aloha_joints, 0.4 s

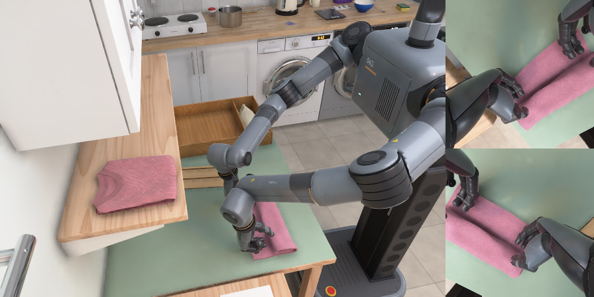R joints 53 12 -55 63 64 -95 53, 507 18 866, -80 3 -60, 60 1 -80, 25, tips 17 26 123, 25 68 125, 6 68 124, -13 40 66. L joints 77 48 -102 82 107 -66 44, 500 179 866, -80 -5 -59, -60 -1 80, 26, tips 17 -26 124, 25 -68 125, 6 -68 124, -13 -40 67. Torso joints 737. Base. Camera 686 715 1699, -10 -76 -64, -98 17 -5
[1.339, 0.832, -1.787, 1.439, 1.874, -1.156, 0.776, 0.27, 0.017, -0.026, 0.124, 0.025, -0.068, 0.125, 0.006, -0.068, 0.124, -0.013, -0.040, 0.067, 0.922, 0.216, -0.965, 1.103, 1.115, -1.656, 0.924, 0.26, 0.017, 0.026, 0.123, 0.025, 0.068, 0.125, 0.006, 0.068, 0.124, -0.013, 0.040, 0.066, 0.737, 0.000, 0.000, 0.000]

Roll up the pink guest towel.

[1.388, 0.948, -1.834, 1.649, 1.707, -1.008, 0.928, 0.33, 0.017, -0.022, 0.124, 0.025, -0.070, 0.125, 0.006, -0.070, 0.124, -0.013, -0.041, 0.067, 0.865, 0.303, -0.983, 1.333, 0.994, -1.617, 1.028, 0.32, 0.017, 0.022, 0.123, 0.025, 0.070, 0.125, 0.006, 0.070, 0.124, -0.013, 0.041, 0.066, 0.737, 0.000, 0.000, 0.000]
